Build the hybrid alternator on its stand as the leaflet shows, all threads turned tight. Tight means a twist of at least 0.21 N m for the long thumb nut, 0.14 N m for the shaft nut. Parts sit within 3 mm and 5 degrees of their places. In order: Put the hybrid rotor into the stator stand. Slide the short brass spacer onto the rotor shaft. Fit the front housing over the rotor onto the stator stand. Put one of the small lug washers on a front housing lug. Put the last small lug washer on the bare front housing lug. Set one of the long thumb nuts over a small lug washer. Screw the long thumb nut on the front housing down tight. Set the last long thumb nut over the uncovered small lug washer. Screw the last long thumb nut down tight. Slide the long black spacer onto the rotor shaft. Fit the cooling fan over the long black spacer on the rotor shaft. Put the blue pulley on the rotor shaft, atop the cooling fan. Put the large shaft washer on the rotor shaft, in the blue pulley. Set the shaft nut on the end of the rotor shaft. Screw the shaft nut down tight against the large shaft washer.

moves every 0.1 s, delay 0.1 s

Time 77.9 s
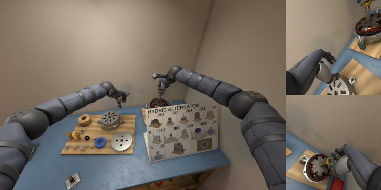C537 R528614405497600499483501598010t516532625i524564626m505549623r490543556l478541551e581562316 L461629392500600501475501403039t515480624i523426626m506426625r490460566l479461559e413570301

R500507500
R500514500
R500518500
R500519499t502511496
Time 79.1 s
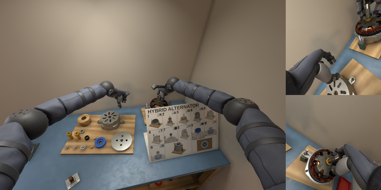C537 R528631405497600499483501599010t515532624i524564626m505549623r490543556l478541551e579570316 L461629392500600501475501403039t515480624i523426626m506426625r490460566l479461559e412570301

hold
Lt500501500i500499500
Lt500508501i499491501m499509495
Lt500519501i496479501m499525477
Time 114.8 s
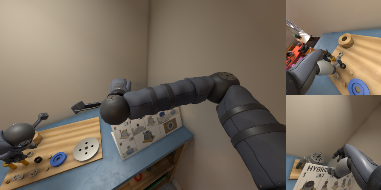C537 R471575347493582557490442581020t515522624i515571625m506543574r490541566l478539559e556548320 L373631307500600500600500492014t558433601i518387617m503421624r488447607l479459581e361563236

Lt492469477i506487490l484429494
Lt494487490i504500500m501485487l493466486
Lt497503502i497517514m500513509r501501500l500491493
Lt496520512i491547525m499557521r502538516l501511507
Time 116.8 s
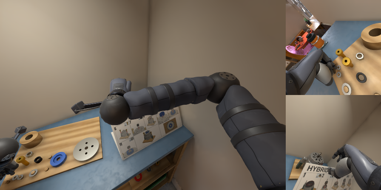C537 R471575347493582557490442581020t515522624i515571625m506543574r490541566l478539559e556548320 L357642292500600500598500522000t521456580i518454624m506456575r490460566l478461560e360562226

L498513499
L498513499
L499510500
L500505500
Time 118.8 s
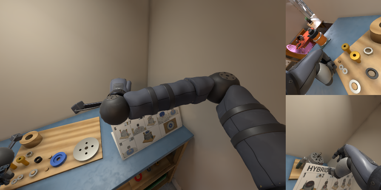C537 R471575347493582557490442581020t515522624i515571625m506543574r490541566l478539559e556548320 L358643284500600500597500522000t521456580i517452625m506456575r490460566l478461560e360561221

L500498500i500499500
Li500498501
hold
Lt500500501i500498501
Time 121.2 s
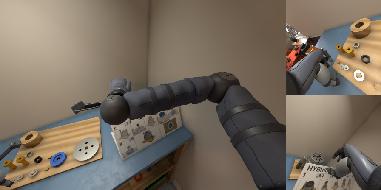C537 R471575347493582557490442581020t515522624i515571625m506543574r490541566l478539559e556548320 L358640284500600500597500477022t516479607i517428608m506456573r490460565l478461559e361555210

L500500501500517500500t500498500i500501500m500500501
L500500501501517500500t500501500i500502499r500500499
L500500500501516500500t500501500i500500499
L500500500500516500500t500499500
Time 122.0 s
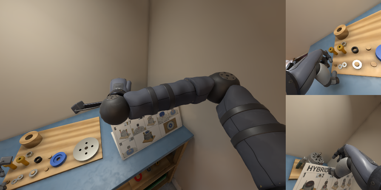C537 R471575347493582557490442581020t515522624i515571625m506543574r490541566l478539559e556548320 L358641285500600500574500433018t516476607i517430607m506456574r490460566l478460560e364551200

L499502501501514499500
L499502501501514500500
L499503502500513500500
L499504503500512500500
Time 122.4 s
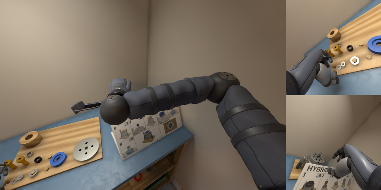C537 R471575347493582557490442581020t515522624i515571625m506543574r490541566l478539559e556548320 L357642286500600500557500418018t516476607i517430607m506456574r490460566l478460560e365549199

L500504503500511500500
L500503504500509500500
L499502503500507500500
hold
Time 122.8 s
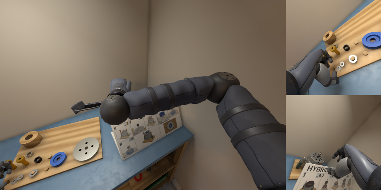C537 R471575347493582557490442581020t515522624i515571625m506543574r490541566l478539559e556548320 L357643288500600500544500410018t516476607i517430607m506456574r490460566l478460560e364548200

L500500500
hold
hold
L500507500
L500515501
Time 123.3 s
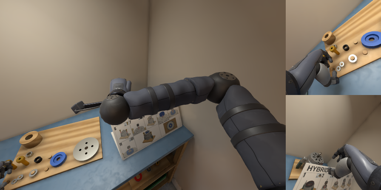C537 R471575347493582557490442581020t515522624i515571625m506543574r490541566l478539559e556548320 L357644288500600500542500409018t516476607i517430607m506456574r490460566l478460560e364548200

L500518501
L500517501501500500500
L500515500
L501512500
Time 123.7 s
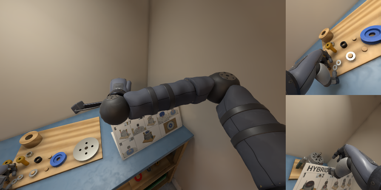C537 R471575347493582557490442581020t515522624i515571625m506543574r490541566l478539559e556548320 L357652288500600501542500409018t516476607i517430607m506456574r490460566l478460560e363551204

L501507499
hold
Lt501500500i500500501
L500503500
Lt501497501i500504501
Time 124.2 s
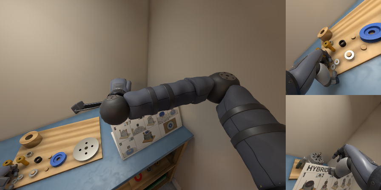C537 R471575347493582557490442581020t515522624i515571625m506543574r490541566l478539559e555548320 L357654288500600501542501409018t516476606i517430607m506456574r490460566l478460560e362553205

Lt501496501i500504501
Li500504501
Lt501496500i501505500
Li501505500
Li501505500
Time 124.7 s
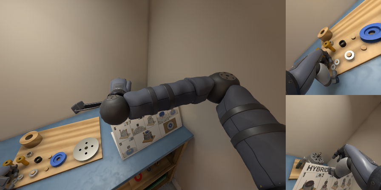C537 R471575347493582557490442581020t515522624i515571625m506543574r490541566l478539559e555548320 L357653288500600501542501409014t517474607i517433608m506456574r490460566l478460560e362553205

Lt500502500i500505500
Li500505500
hold
Li500504501
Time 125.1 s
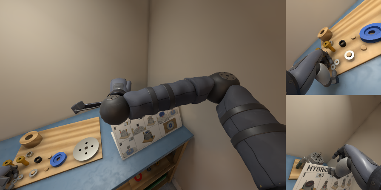C537 R471575347493582557490442581020t515522624i515571625m506543574r490541566l478539559e555548320 L357654288500600501542501409013t517475606i518438607m506457574r490460566l478460560e362553205

Li500504501
Li500505500
hold
Li500505500
hold
Li500505500
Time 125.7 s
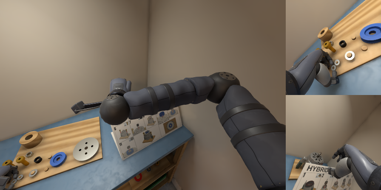C537 R471575347493582557490442581020t515522624i515571625m506543574r490541566l478539559e555548320 L357653289500600501542501409012t517476606i518441608m506457574r490460566l478460560e362553205

Li501505500
hold
Lt500499500i500501500
Lt500496499i500503498m500500498r500500498l501500499
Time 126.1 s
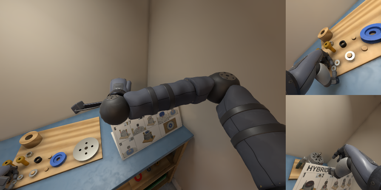C537 R471575347493582557490442581020t515522624i515571625m506543574r490541566l478539559e555548320 L357653289500600502542501409011t517476606i519443608m506457574r490460566l478460560e362553205

Lt501495499m500500497r500500497l501500497
Lm500500497
Li501504499m500500497r500500497
Lm500500497r500500497l500500498
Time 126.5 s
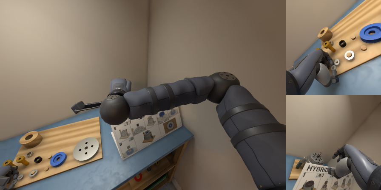C537 R471575347493582557490442581020t515522624i515571625m506543574r490541566l478539559e555548320 L357653288500600501542501409008t517473606i518442608m506456572r490460564l479460557e362553205

Lt501499499m500500497l500500498
L500503499t500499499m500500497r500500497l500500498
L500502499m500500497r500500497l500499498
L500500499
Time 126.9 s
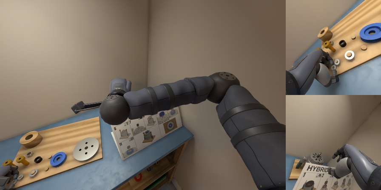C537 R471575347493582557490442581020t515522624i515571625m506543574r490541566l478539559e555548320 L357653288500600501542501409008t517473606i519442608m506456568r490460561l479460555e362553205

L499497499m500499498r500499498l500499498
L498495498
L499493499
L499491500i500505498m500500499r499498499
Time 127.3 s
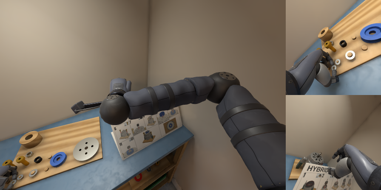C537 R472575347493582557490442581020t515522624i515571625m506543574r490541566l478539559e556548320 L357652288500600501542500409009t517473607i519442608m506456565r490459558l478459553e363552204

L500491500
L500491500
L500491500e502500493
L500492500e502500494
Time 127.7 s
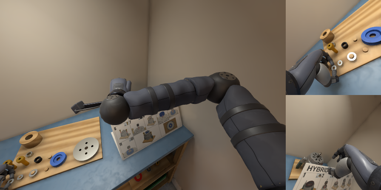C537 R471575347493582557490442581020t515522624i515571625m506543574r490541566l478539559e556548320 L356649288500600501542501409009t517473607i518443609m506456564r490458557l478459553e363550203

L500495500
hold
L501499500
hold
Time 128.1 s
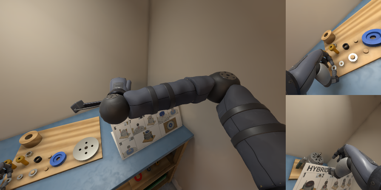C537 R471574347493582557490442581020t515522624i515571625m506543574r490541566l478539559e556548320 L356646288500600501542501409009t517473607i518443609m506456564r490458557l478459553e364549201

L500498500
L501491501500499500500
L503483504500498500500
L510475512500497500500
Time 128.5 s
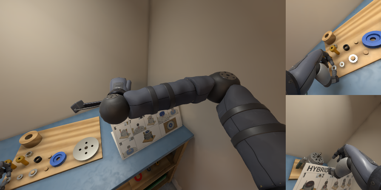C537 R472574347493582557490442581020t515522624i515571625m506543574r490541566l478539559e556548320 L357643288500600501543501410009t517473607i518443609m506456564r490458557l478459553e364549200

L518471522500497500500
L525474530499497500500
L529479535
L531483538500499500500
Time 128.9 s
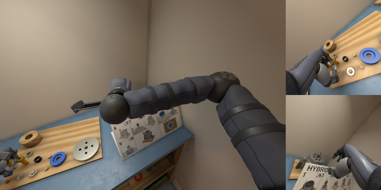C537 R471574347493582557490442581020t515522624i515571625m506543574r490541566l478539559e555548320 L365631299500600500547500412009t517473607i518443609m506456564r490458557l478459553e363550203

L531486539
L532489539500499500500
L532491539500498500500
L532491539e501516548
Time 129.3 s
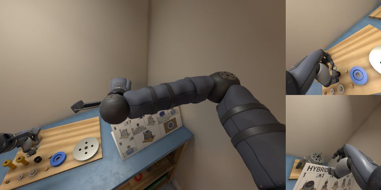C537 R471574347493582557490442581020t515522624i515571625m506543574r490541566l478539559e556548320 L379626316501600500548500413009t517473607i518443609m506456564r490458557l478459553e360558219

L533492539e505514549
L533493540e509513551
L533495539500499500500
L532495539
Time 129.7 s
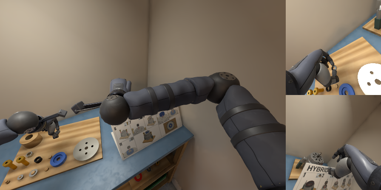C537 R471575347493582557490442581020t515522624i515571625m506543574r490541566l478539559e556548320 L393623334501600500549500413009t517473607i518443609m506456564r490458557l478459553e362566241

L532495539
L533495539501499501500t499498499i501505497
L533495539
L533496539e528503543
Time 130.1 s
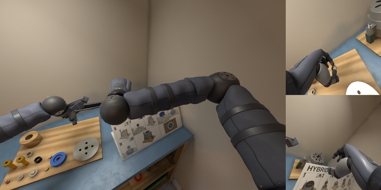C537 R471575347493582557490442581020t515522624i515571625m506543574r490541566l478539559e556548320 L407621352500600500551500414009t517473607i518443608m506456564r490458557l478459553e370571262

L533495540e530501540
L533495540e533501538
L532495539e536498537
L532495538500499500500
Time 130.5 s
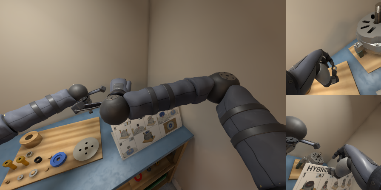C537 R471575347493582557490442581020t515522624i515571625m506543574r490541566l478539559e555548320 L422619370500600500551500414009t516473607i518443608m506456564r490458557l478459553e384572281

L532494538
L530494535
L526493531
L518495522
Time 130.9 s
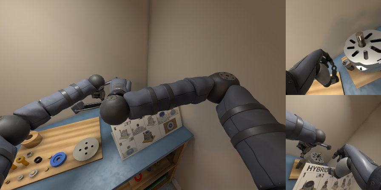C537 R471575347493582557490442581020t515522624i515571625m506543574r490541566l478539559e555548320 L435617386500600499551499414009t516473607i518443608m506456564r490458557l478459553e401570295

L511497513501499500500
L504498506
hold
hold
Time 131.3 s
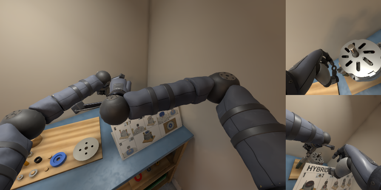C537 R471575347493582557490442581020t515522624i515571625m506543574r490541566l478539559e555548320 L439615392500600500552500415009t516473607i518443608m506456564r490458557l478459553e411569300

hold
L500507499498500499500
L500513499497500499500
L500512500497500500500
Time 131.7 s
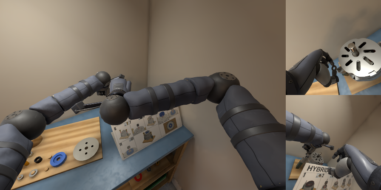C537 R471575347493582557490442581020t515522624i515571625m506543574r490541566l478539559e555548320 L439617391501600498552498415009t516473607i518443608m506456564r490458557l478459553e411570300

L500509500
L501508499
L501507499
hold
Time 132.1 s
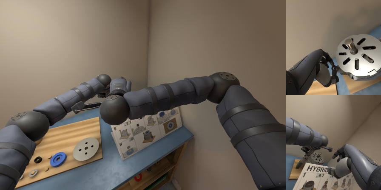C537 R471575347493582557490442581020t515522624i515571625m506543574r490541566l478539559e555548320 L439622391501600496552496415009t516473607i518443608m506456564r490458557l478459553e412572300

hold
L500500500
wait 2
L500505500
L500509500
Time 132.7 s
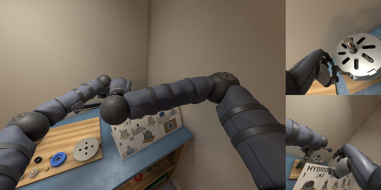C537 R471575347493582557490442581020t515522624i515571625m506543574r490541566l478539559e555548320 L439622391501600496552497415009t516473607i518443608m506456564r490458557l478459553e413572300

L500507500
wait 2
L500500499
hold
Rt500496501i500505501
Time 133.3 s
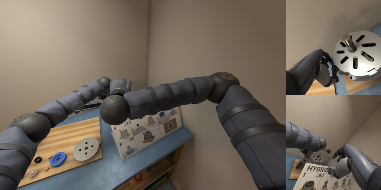C537 R471575347493582557490442581020t515522624i515571625m506543574r490541566l478539559e555548320 L439625391501600496552496415009t516473607i518443608m506456564r490458557l478459553e413574300

Rt500486502i500516502
Rt500474501i500527500
Rt500472499i500527498
Rt500478497i501519497
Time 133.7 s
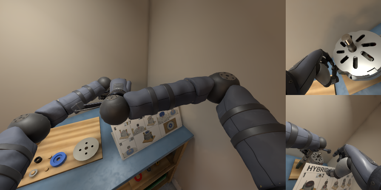C537 R471575347493582557490442581041t515510626i515587627m506543574r490541566l478539559e556548320 L439625391501600496552496415009t516473607i518443608m506456564r490458557l478459553e413574300

hold
hold
hold
Rt500504501i499496501 Li501503498
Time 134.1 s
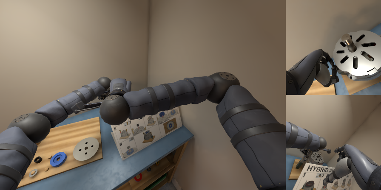C537 R471575347493582557490442581071t515488623i516604624m506543574r490541566l478539559e555548320 L439625391501600496552496415009t516473607i518443608m506456564r490458557l478459553e413574300

Rt500511501i499488501 Lt500499499i500501499
Rt500512501i500488500 Lt500501500i500499500
Rt500512499i500491499 Lt500503500i500498500
Rt500511494i500491490 Lt500504500i500496500
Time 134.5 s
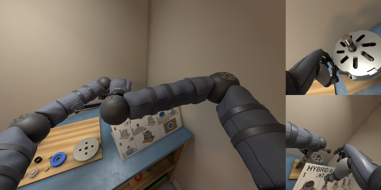C537 R471575347493582557490442581054t515499624i515591626m506543574r490541566l478539559e555548320 L439625391501600496552496415009t516473607i518442608m506456564r490458557l478459553e413574300

Rt500512486i501488482 Lt500505500i499490500m500501503r500500502l500500502
Rt501511484i501490484 Lt500501500m500500506r500500504
Rt501510488i501491491 Lt501498500m500500506l501503503
Rt501509495i500498500 Lm500500506r500500504l501502503
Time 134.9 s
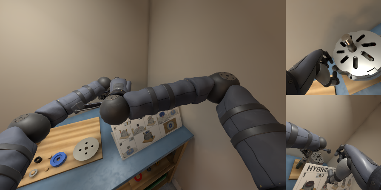C537 R471575347493582557490442581032t516514610i516578609m506543574r490541566l478539559e556548320 L439625391501600496552496415018t516477607i518433608m506456568r490458560l478459554e413574300

Rt500507497i501495498m500500499r500500499l501500499 Lt501498499m500500504r500500502l501501504
Rt500503499i500496499m500501500r500499500l501500500 Lm500500503r500500502
Rt500502499i501495499m500501500 Lr500500502l500500502
Rt500501500m500500501 Ll500500502
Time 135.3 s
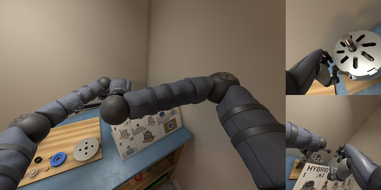C537 R471575347493582557490442581022t516521606i517572607m506544574r490540566l479539559e556548320 L439625391501600496552496415015t517475606i517432608m506456573r490458563l479461558e413574300

Rt500502500 Lr500501501
Ri500499500m500499500r500501500 Lr500501501
Rt501506498i501492497m500500498r500501498l500500499
Rt501501500i499500500m500500499r500501500l500500501 Lr500501501
Ri500502500
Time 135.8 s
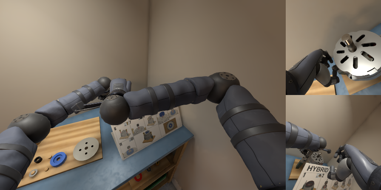C537 R471575347493582557490442581015t517526606i518566606m506544574r490540565l479539559e556548320 L439625391501600496552496415015t517475606i517432608m506456574r490459565l478461560e413574300

Rm500500501r500500501l500500501 L500498500
L500491500
L500482500e497488501
R500499499 L497477500501501500500
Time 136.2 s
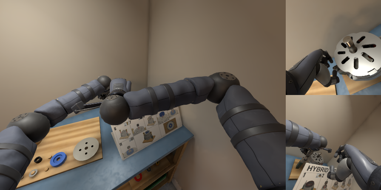C537 R471575347493582557490442581018t517524606i517570607m506544574r490541566l479539560e556548320 L439622391501600496552496415015t517475606i517432608m506456574r490460566l478461560e413573300

R500496499 L492475500503501501500
R499491497 L482477494507502503500
R499487496 L475480487512505505500
R498483494 L474483479514507505500
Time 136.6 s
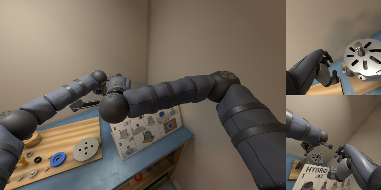C537 R471572346493582557490442581018t517524606i517570607m506544574r490541566l479539560e555547320 L433612390497600505550505413015t517475606i517432608m506456574r490460566l478461560e406568298

R498481493 L478485473515508504500
R499481493 L483487470514509504500
R500481494e497487498 L486488467513510503500e460498463
R501480495e498485497 L488490464513511503500
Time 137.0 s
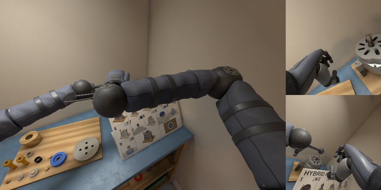C537 R471564343493582557490442581018t517524606i517570607m506544574r490541566l479539560e554544320 L424605379492596527537528412015t517475606i517432608m506456574r490460566l478461560e386569284

R500479494500501500500e498480496 L490492462512512502500
R499480494e498473493 L492496461511513502500
R499481494e500472492 L494499460510514502500
R500481494e500473491 L498504459508515502500
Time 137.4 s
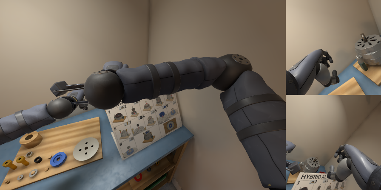C537 R471555341494582557491442581018t517524606i517570607m506544574r490541566l479539560e554535317 L420602362495589546519546413015t517475606i517432608m506456574r490460566l478461560e371569264

R500482494e500474490 L502508460507515502500
R500486495e500479491 L507515463506514502500
R500489497e500485493 L509519468505512502500
R500493499e500491496 L508517478503509502500
